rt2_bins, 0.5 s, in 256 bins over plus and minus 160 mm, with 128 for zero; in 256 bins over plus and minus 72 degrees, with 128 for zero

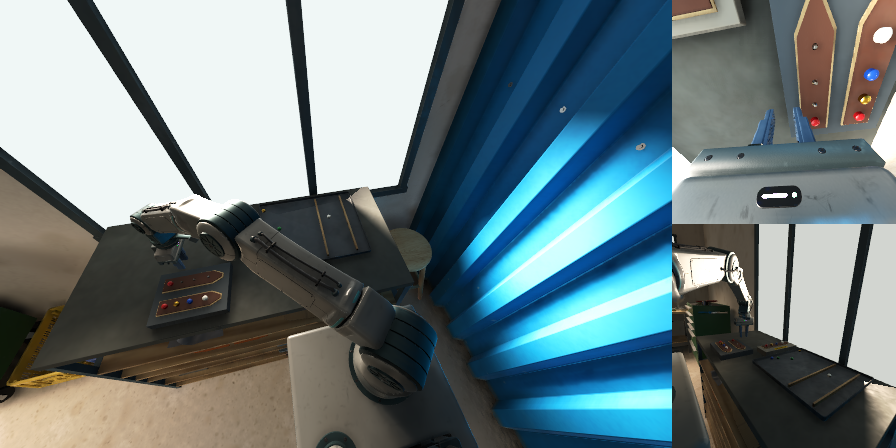R 515 558 82, 1 13 -99, -100 7 0, 26. Base. Camera -2 132 769, 62 -15 -77, -24 -97 0

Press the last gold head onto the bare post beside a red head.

0 192 59 129 137 127 121 194 128 128 128
